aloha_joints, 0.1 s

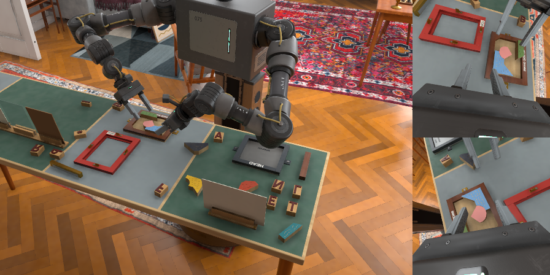R joints 71 55 -82 127 -48 1 -110, 417 -140 90, 3 70 -71, 100 -5 0, 64. L joints 58 25 -61 117 -68 -20 -98, 460 -12 91, 14 -69 -71, -98 -19 0, 43. Torso joints 724. Base. Camera 1334 754 959, -66 -43 -62, -55 84 0
[1.016, 0.442, -1.061, 2.042, -1.183, -0.350, -1.703, 0.39, 1.237, 0.952, -1.433, 2.211, -0.832, 0.022, -1.926, 0.58, 0.724, 0.000, 0.000, 0.000]

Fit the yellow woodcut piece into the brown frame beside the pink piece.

[1.016, 0.442, -1.060, 2.041, -1.183, -0.349, -1.704, 0.39, 1.232, 0.934, -1.426, 2.200, -0.822, -0.015, -1.896, 0.58, 0.724, 0.000, 0.000, 0.000]
